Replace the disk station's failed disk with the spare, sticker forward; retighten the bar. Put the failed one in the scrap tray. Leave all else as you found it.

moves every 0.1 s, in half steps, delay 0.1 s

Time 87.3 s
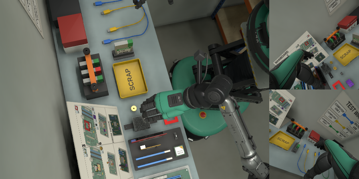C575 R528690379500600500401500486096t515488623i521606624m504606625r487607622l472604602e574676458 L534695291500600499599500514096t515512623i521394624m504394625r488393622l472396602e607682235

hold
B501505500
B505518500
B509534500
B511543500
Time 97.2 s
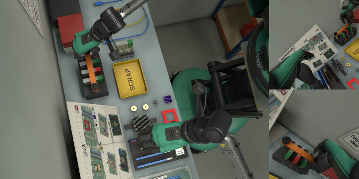C575 R466719340500600500403501476017t515524624i515569625m506543575r490540567l479539560e554684401 L532695269500600499599500514096t515512623i521394624m504394625r488393622l472396602e605682213

R483502559
R485504563
R516502556e516500553
R551498535t489511499
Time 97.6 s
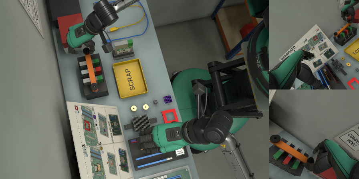C575 R464720350500600500403500476024t519518625i515569625m506543575r490540567l479539560e556685408 L532695269500600500599500514096t515512623i521394624m504394625r488393622l472396602e605682213

R551498494t497504500
R526498460t500501500
R518502443i500500501
R517504438t502499500
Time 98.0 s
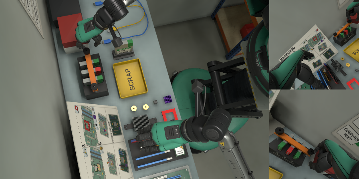C575 R471719350499600500403500477020t514524624i514576625m506543575r490540567l479539560e557686411 L532695270500600499599500514096t515512623i521394624m504394625r488393622l472396602e605682213

R484502450i502490500
R443494471i501493499
R449492506i500499499
R477500540
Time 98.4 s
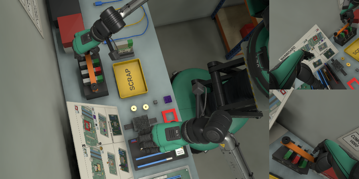C575 R466719340501600500403501476017t515524624i516568625m506543575r490540567l479539560e554684400 L532695269500600499599500514096t515512623i521394624m504394625r488393622l472396602e605682213

R485504560
R485504563t495500500
R515502554t490504499e516502553
R551498535t489511498e524504570
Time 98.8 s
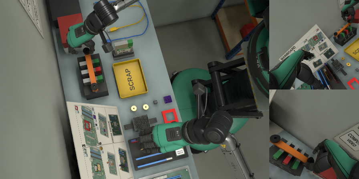C575 R464719350500600500403500476024t519518625i515569625m506543575r490540567l479539560e556685408 L532695269500600500599500514096t515512623i521394624m504394625r488393622l472396602e605682213

R551498494t497504499
R526498460t500501500
R518502443
R517504438i501497500
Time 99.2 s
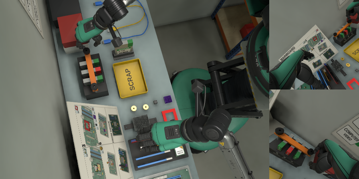C575 R471719349499600500403500477020t514524624i514576626m506543575r490540567l479539560e557686411 L532695270500600499599500514096t515512623i521394624m504394625r488393622l472396602e605682213

R484500450i502490500
R443494471
R449492506i500499500
R477500540
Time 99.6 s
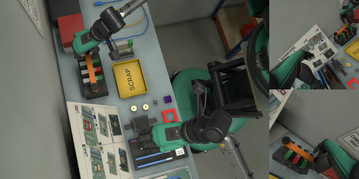C575 R466719340501600500403501476017t515524624i515569626m506543574r490540567l479539560e554684401 L532695269500600499599500514096t515512623i521394624m504394625r488393622l472396602e605682213

R485502560
R485504563t495500500
R515502557t490503500e516502553
R551498537t489510499e527508570
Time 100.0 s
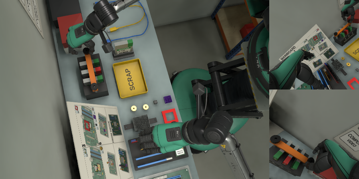C575 R464719350500600500403500476025t520517625i515570626m506543575r490540567l479539560e556685408 L533695269500600500599500514096t515512623i521394624m504394625r488393622l472396602e605682213

R550500495t496504499e515506537
R526498460t499501500
R518502443t501500500
R517504438
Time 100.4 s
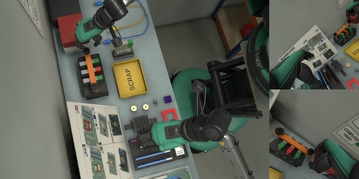C575 R471719350500600500403500477020t514524624i514575626m506543575r490540567l479539560e557686411 L532695270500600499599500514096t515512623i521394624m504394625r488393622l472396602e605682213

R485500448i502490499
R446494471
R449494506i500499500
R476502541
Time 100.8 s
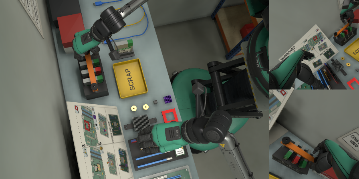C575 R466719340501600500403501476017t515524624i515569625m506543574r490540567l479539560e554684401 L532695269500600499599500514096t515512623i521394624m504394625r488393622l472396602e605682213

R483502559
R480504561t495500500
R496504552
R518502532t489511499e512500543
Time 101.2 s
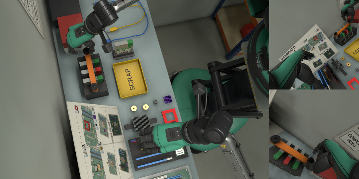C575 R464719350500600500403500476026t520516625i515570626m506543574r490540567l479539560e556685406 L533695269500600500599500514096t515512623i521394624m504394625r488393622l472396602e605682213

R529500490
R523496463t500501500
R514496462 L503498497
hold
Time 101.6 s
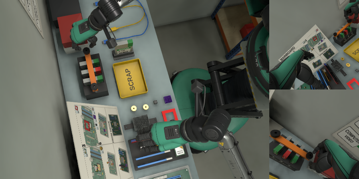C575 R468719348500600500403500476017t514524624i515570626m506543574r490540567l479539560e556685408 L532695269500600499599500514096t515512623i521394624m504394625r488393622l472396602e605682213

hold
hold
R499500501
hold
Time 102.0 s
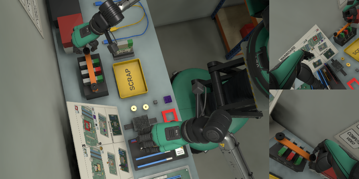C575 R468719347500600500403500476017t515524624i515570626m506543574r490540567l479539560e556685408 L532695269500600499599500514096t515512623i521394624m504394625r488393622l472396602e605682213

R498498510
R493498531
R501498543
R521498532
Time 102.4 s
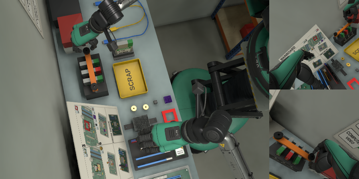C575 R468719351500600500403500476017t515524624i515570626m506543574r490540567l479539560e557685410 L532695269500600499599500514096t515512623i521394624m504394625r488393622l472396602e605682213

R531498501
R520500468
R512502448
R518504440
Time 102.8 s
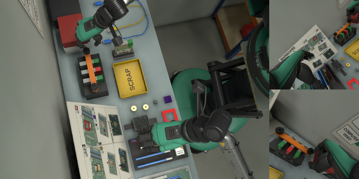C575 R472719351500600500403500477019t515524624i514573626m506543575r490540567l479539560e557686411 L532695270500600499599500514096t515512623i521394624m504394625r488393622l472396602e605682213

R504504442i502493499
R461496457i502489499
R442492488i500496499
R464498525i499500500
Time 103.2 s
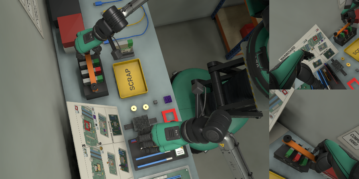C575 R468719340500600500403500476017t515524624i516569625m506543575r490540567l479539560e554685401 L532695269500600499599500514096t515512623i521394624m504394625r488393622l472396602e605682213

R497504544499510501500e507498531
R517500536499526501500i500501500
R522500524501540501500t493500500
R511502509500550500500t493501499
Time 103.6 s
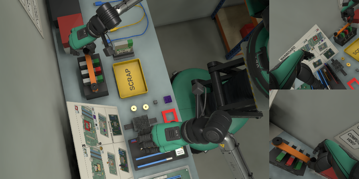C575 R468719346500600499401500487018t517523625i515569625m506543575r490540567l479539560e555685406 L532695269500600499599500514096t515512623i521394624m504394625r488393622l472396602e605682213

R503502500501566499500t498500499
R500500497501584499500t501500500
R500496497503588500500
R501496499501582501500
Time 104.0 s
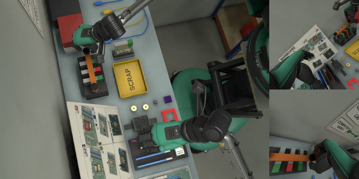C575 R468720347500600499407501536018t514524624i515569625m506543575r490540567l479539560e553684395 L532695269500600499599500514096t515512623i521394624m504394625r488393622l472396602e605682213

R503498500501560501500
hold
R500498500501508499500
hold
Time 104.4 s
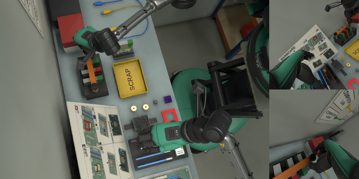C575 R468719347500600500424500565018t515524624i515569625m506543575r490540567l479539560e552682386 L532695269500600499599500514096t515512623i521394624m504394625r488393622l472396602e605682213

hold
hold
Rt500505500i500496500
hold
Rt500505500i500496500
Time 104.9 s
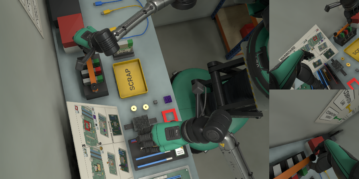C575 R468719347500600500424500565014t515526624i515568625m506543575r490540567l479539560e552682386 L532695269500600499599500514096t515512623i521394624m504394625r488393622l472396602e605682213

Rt500499500i500496500
Rt500502500i500499500
Rt501508498i501494498m500500498r500500498l500500498
Rt501509498i501493498m500500497r500500497
Rt500507498i500495499m500500497r500500497l500500497
R501500501500486500500m500500497r500500497e501496521
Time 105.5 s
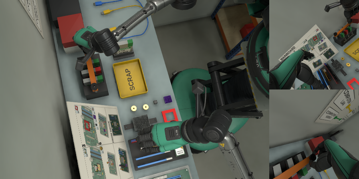C575 R468719347500600500424500565011t515529624i515565625m506543572r490540564l479540558e552682386 L532695269500600499599500514096t515512623i521394624m504394625r488393622l472396602e605682213

R501500501500464500500m500500497r500500497l500500498
R500500503500438500500i501494498m500500497r500500497l501500498
R499500501499416499500t500508498i501492498m500500497r500500497l501501498
R499500501497402500500t500510498i501491498m500500497r500500497l500501498
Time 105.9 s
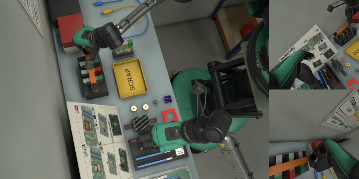C575 R468719347501600501405501531011t515528624i515565625m506544568r490540560l479540555e553684397 L532695269500600499599500514096t515512623i521394624m504394625r488393622l472396602e605682213

R501500501499398501500t500512497i502490497m500500497l500500498
R501500501499398501500t500513497i502489497m500500497r500501498l500500498e516504553
R499500501497398500500t500513496i502488496l500501498
R499500501497398500500m500501498r500501499
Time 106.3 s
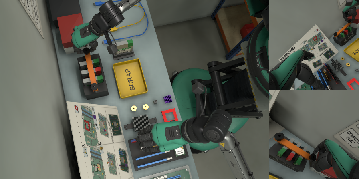C575 R469719347501600501408501461010t516529624i515565625m507544564r490541558l479541552e556685408 L532695269500600499599500514096t515512623i521394624m504394625r488393622l472396602e605681213

R499500501497398500500r499501499l500501499
R499498501499404501500m500501499
R497498500499414501500
R500498500497438500500t499512497r500501499
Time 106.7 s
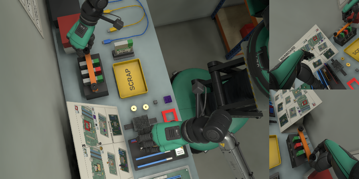C575 R468719347500600501452501412010t516529624i515565625m507545563r490542557l478542551e554683400 L532695269500600499599500514096t515512623i521394624m504394625r488393622l472396602e605682213

R500496500499470499500
R500496500
R500496500t499509498i501492498r500501499
R500498500500500500500t499505499i501496500r500501500
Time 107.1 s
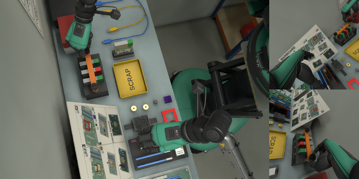C575 R468719347500600500464500407011t515529624i515565625m507545563r490543556l478542551e553681395 L532695269500600499599500514096t515512623i521394624m504394625r488393622l472396602e605682213

R500498500m500500501r500500501
Ri501495499l501500501
Rm500500502
R500496500
